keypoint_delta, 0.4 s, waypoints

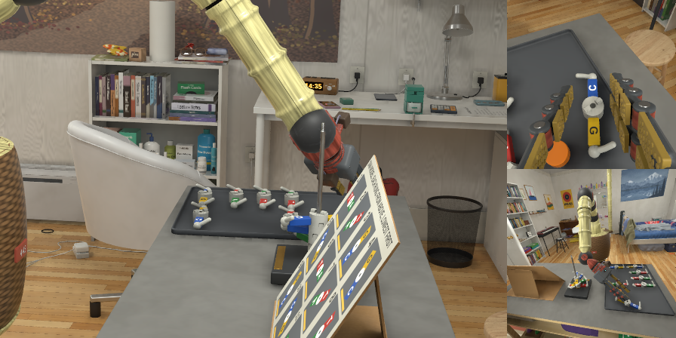R 216 448 1675, 37 58 72, 89 0 -45, 44. Camera 527, 1 24 97, 100 -3 0

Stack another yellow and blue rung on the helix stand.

R505543510501500500500500499
